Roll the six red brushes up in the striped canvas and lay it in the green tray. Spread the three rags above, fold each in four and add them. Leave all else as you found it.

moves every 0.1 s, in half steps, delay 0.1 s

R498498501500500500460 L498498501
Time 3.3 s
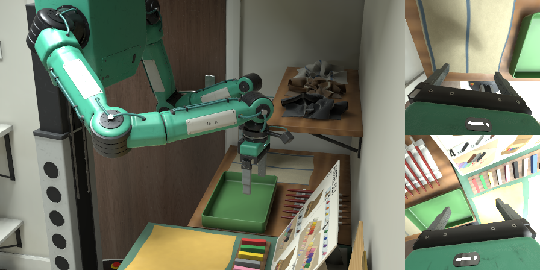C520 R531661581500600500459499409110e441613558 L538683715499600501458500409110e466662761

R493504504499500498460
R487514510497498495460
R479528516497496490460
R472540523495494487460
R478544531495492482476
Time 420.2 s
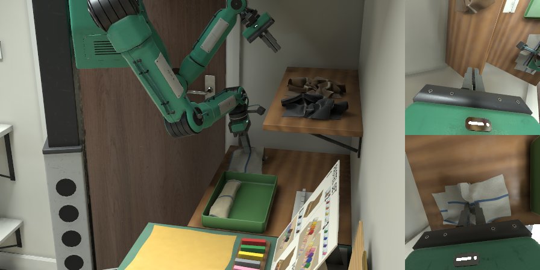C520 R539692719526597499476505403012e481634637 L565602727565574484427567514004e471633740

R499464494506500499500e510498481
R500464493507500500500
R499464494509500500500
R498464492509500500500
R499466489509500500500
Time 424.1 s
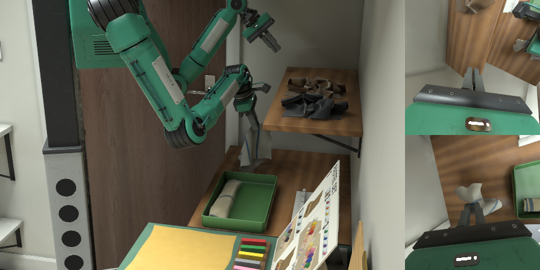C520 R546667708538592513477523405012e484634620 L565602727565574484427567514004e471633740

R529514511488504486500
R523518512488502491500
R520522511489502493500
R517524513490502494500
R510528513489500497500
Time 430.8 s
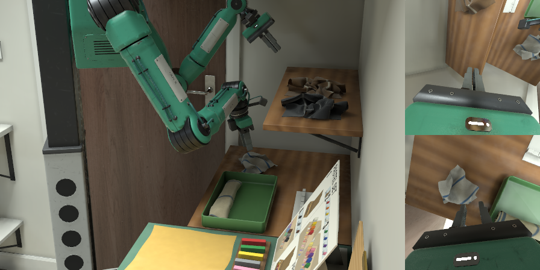C520 R536681697525597507527500404030e486632607 L565602727565574484427567514004e471633741

Le507496561
Le506492568
Le506492554
hold
hold
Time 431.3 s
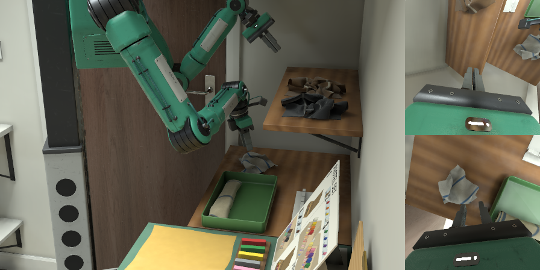C520 R536681697525597507527500404030e486633607 L565602728565574484427567514004e472631754

R498498497500498500497 L496498498500500500524
R498498497502494499500 L489504501
R498498497502488496500 L481512504499498503500
R496498493501480495500 L473518509498496504500
R495498491503474494500 L465524511498494504500
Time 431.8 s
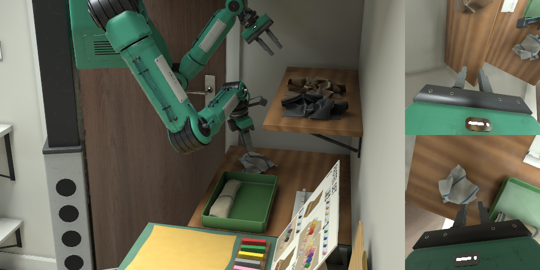C520 R536681696526596509533500406027e486632604 L562604728564575484426566513028e469633754

R497498490505470493500 L462528510497494506500
R497498490505470493500 L462528510497494506500
R497498490505470493500 L465528511497496506500
R499500489505472493500 L468532509497496506500
R497502490505472493500e511482466 L472534504497494506500
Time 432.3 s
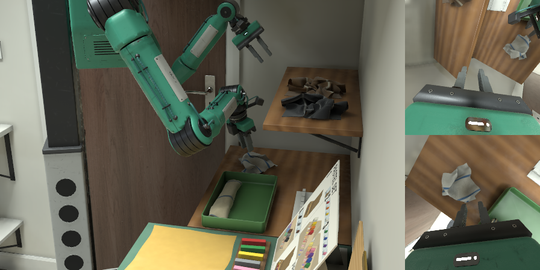C520 R535681694528594520557501418027e487630595 L553611731561578485422563508028e459638756

R499504489505470493500 L476538502495490507500
R500504488506470494500 L483544498494488510500
R499506489509472495500 L490550494493488511500e477512476
R500506491508472493500 L495554491493488511500e480512472
R500508491508472493500 L497554490494486513500e481508474
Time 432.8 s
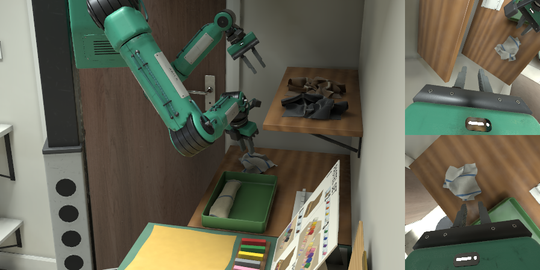C520 R536683691526591533577501436027e489625585 L549623731556582486417556497028e451641751

R501508490509472495500 L497552490494486513500e484506477
R500510488509472495500 L496554489491486512500
R500510488509472495500 L497556490491488512500
R500510488508472493500 L499552489493488511500
R500506491506476494500 L498542492494490510500
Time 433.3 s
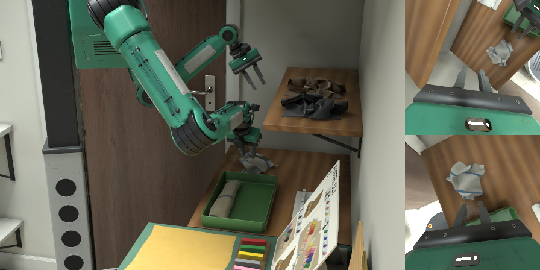C520 R536686688520587546591501458027e491620578 L549638728548587487413546483028e446643745

R499504494505484497500 L497530495497492506500
R498502497502492499500 L497514499498496504500
L497504499
L497498499500500500500
hold
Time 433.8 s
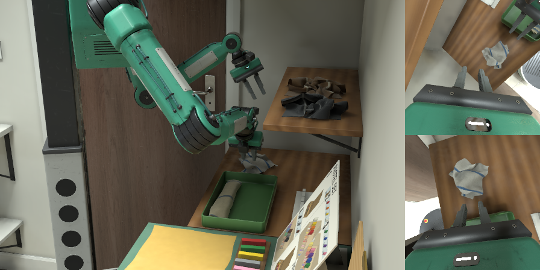C520 R536687687517585550594500467027e492619576 L549644727544589486411541478028e446643744

hold
L498498501e504498519
Le509496543
Le510494554
hold
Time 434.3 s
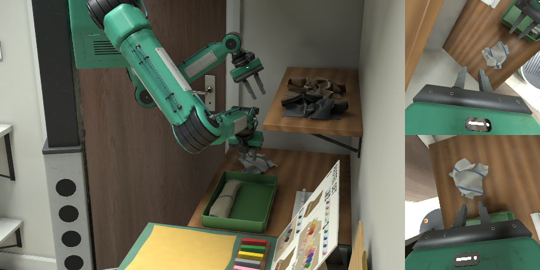C520 R536687687517585550594500467027e492619576 L549644727544589487412541478028e446642751

hold
R497498499
hold
hold
hold
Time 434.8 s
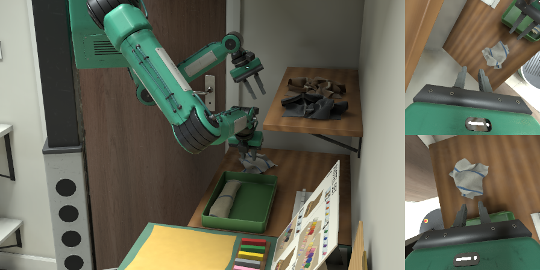C520 R536687687517585550594500467027e492619576 L549644727544589487412541478028e447642752

Le504496516
Le508494534
hold
Le504496516
hold
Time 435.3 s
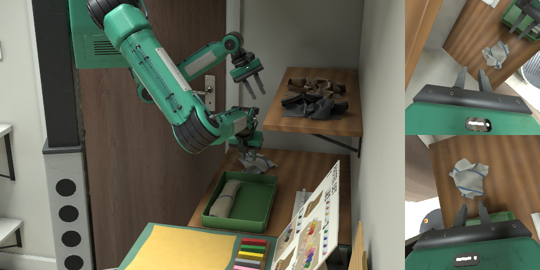C520 R536687687517585550594500467027e492619576 L549644727544589487412541478028e447641757

hold
hold
L501512497498496501500
L504526495495494503500
L508542491490490506500
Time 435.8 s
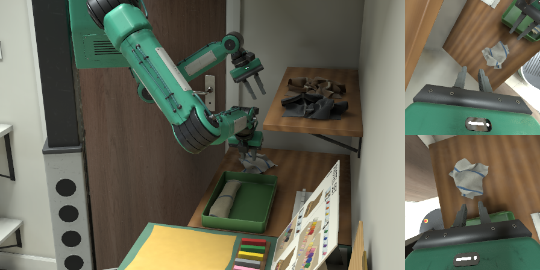C520 R536687687517585550594500467027e492619576 L549646727544589487412540476028e447641756

L511554487488486507500
L512560484489484509500
L511560487489484509500
L511558487488484507500e497504467
L511560487486484508500e499504466
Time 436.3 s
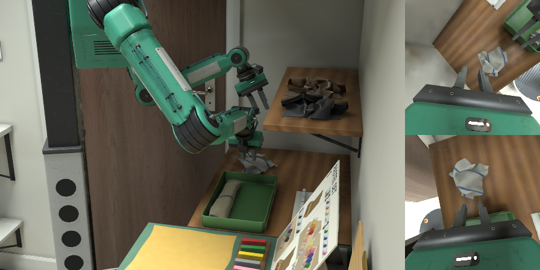C520 R536687687517585550594500467027e492619576 L552661723540590483413531461028e445643749

L513560486486484508500e503502468
L514560488488486507500
R498498501 L514560485488486507500
L515558487487484510500
L514558485487484510500
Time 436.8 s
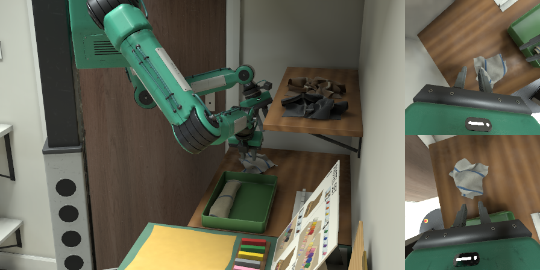C520 R536687687517585550594500467027e492619576 L556677719536591477418519446028e446643742

L517556486486484508500
L517556486484482509500
L517554486484484509500
L515546489489486509500
L511532491491490505500
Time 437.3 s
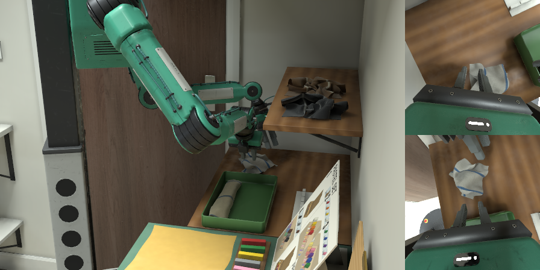C520 R536687687517585550594500467027e492619576 L561693716532590470426504433028e452641737

L504514495
hold
L497498502500500500500
hold
hold
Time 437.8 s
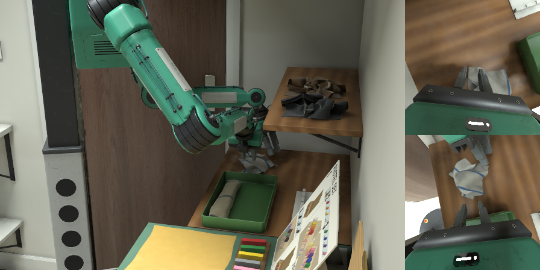C520 R536687687517585550594500467027e492619576 L562696715531590469428501430028e453641737

hold
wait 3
L499506498504500502500
L501514497506500506500
L504524495510500510500
L504530495513500511500
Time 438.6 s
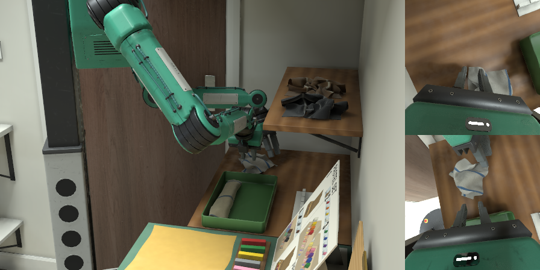C520 R536687687517585550594500467027e492619576 L563699714527592473428501430028e456640736

L502528496509500508500
L498520501505500504500
L495518503
L495516503
L497512502
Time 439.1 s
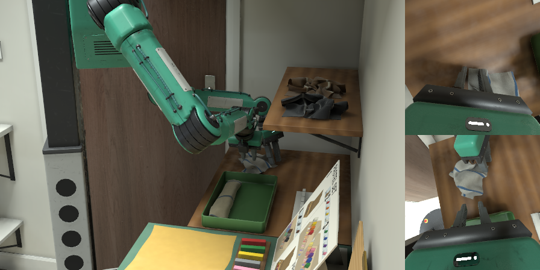C520 R536687687517585550594500467027e492619576 L563706714523595477428501430028e459638735

L499508503
hold
L498500501
hold
hold
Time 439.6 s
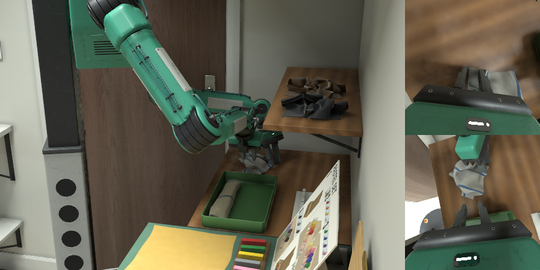C520 R536687687517585550594500467027e492619576 L563707714523595477428501430028e459638736

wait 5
L497498499500500500492
hold
L498498501500500500492
hold
L498498501500500500495
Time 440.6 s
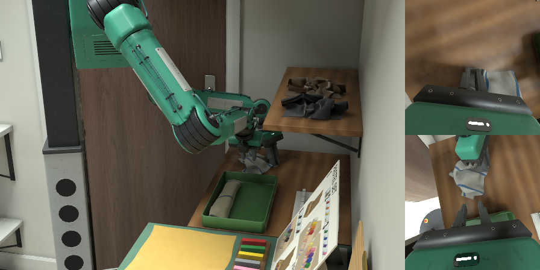C520 R536687687517585550594500467027e492619576 L563707714523595477428501430012e459638735

hold
L498498501500500500497
hold
hold
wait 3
L498492501
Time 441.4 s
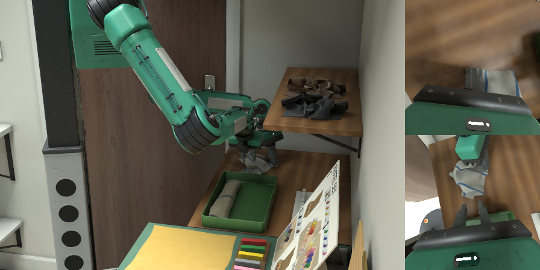C520 R536687687517585550594500467027e492619576 L563707714523595477428501430000e459638735

L498488504e500500493
Le500500493
hold
L498496501
hold
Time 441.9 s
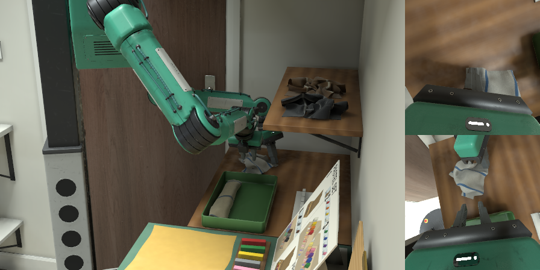C520 R536687687517585550594500467027e492619576 L563705714523595477428501430000e459639735

hold
L498498501500500500530
hold
hold
hold
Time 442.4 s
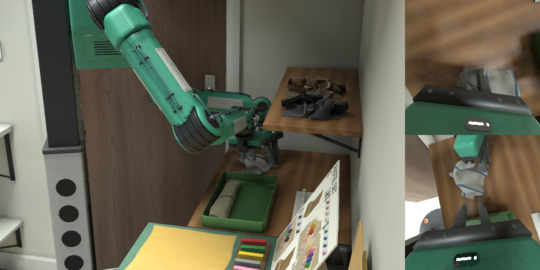C520 R536687687517585550594500467027e492619576 L563705714523595477428501430030e459639735

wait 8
L489498501
L484500500
L487504501
L494508501
L498510501
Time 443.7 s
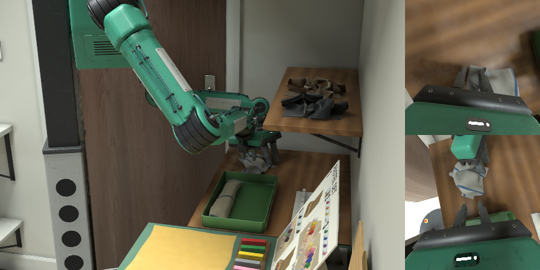C520 R536687687517585550594500467027e492619576 L561706714523595477428501430030e457639735

L498510501
hold
hold
hold
hold
L498506501500500500497
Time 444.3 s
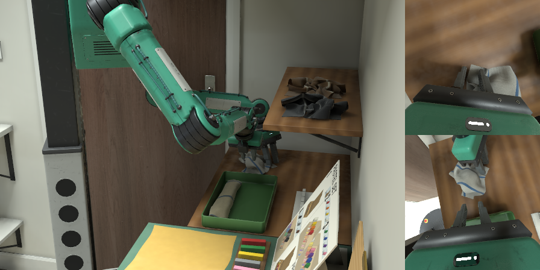C520 R536687687517585550594500467027e492619576 L561707714523595477428500430030e457639735

hold
L497506502502500499497
hold
L497506502500500500497
hold
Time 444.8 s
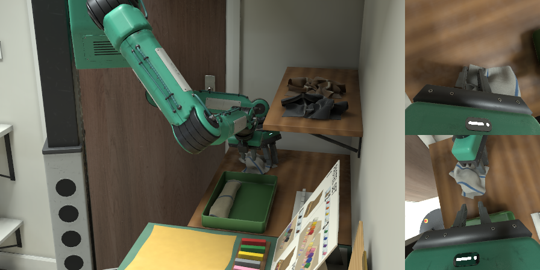C520 R536687687517585550594500467027e492619576 L561707714523595477428500430022e457639735

L497506502502500499497
hold
L497506502500500500497
hold
L498506504500500500497
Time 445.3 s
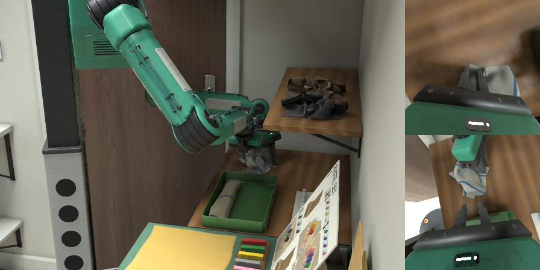C520 R536687687517585550594500467027e492619576 L561707714523594476428500430017e457639735

hold
L497506502502498499497
hold
L497506502500500500497
hold
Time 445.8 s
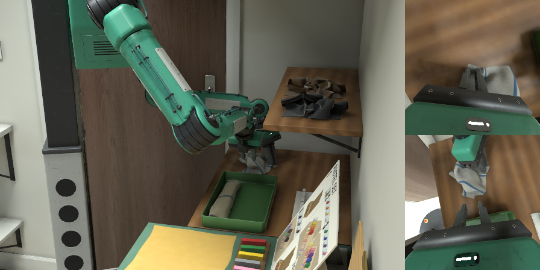C520 R536687687517585550594500467027e492619576 L561707714524594477429501430011e457639735

L497506502501500502497
hold
L497506502500500500497
hold
hold
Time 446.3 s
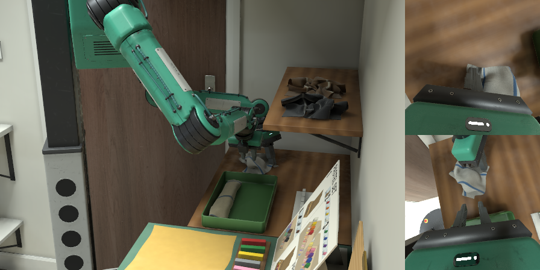C520 R536687687517585550594500467027e492619576 L561707714524594477429500430000e457639735

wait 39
L500496500
L503486498
L506478494
L505474493
L506476490
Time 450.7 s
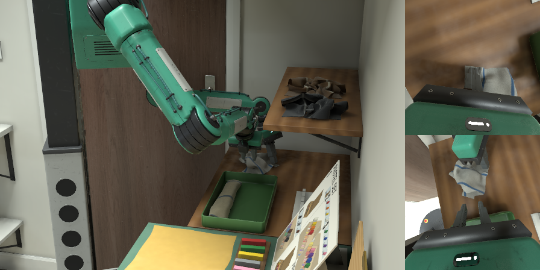C520 R536687687517585550594500467027e492619576 L562703713523594477429500430000e458639734

L506478490
L503486494
hold
hold
hold
L498498501500500500540
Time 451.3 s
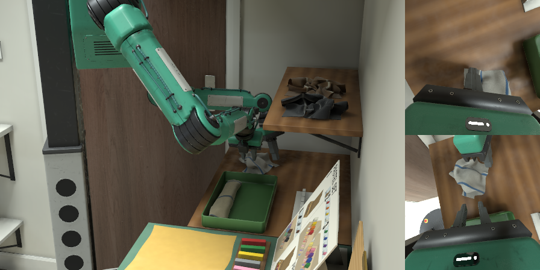C520 R536687687517585550594500467027e492619576 L563701712523594477429500430000e459639733

L498498501500500500540
L498498501500500500536
hold
hold
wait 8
L494502501500500500496
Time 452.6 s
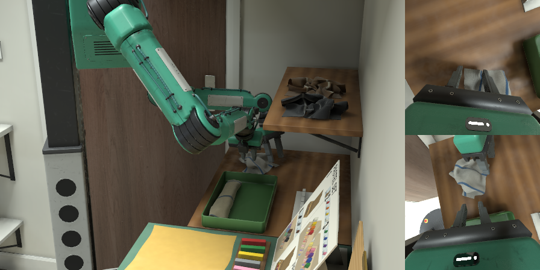C520 R536687687517585550594500467027e492619576 L563701712523595477429500430048e459638733

L491506500
L488508502
L486510503
L488512502
L494512501
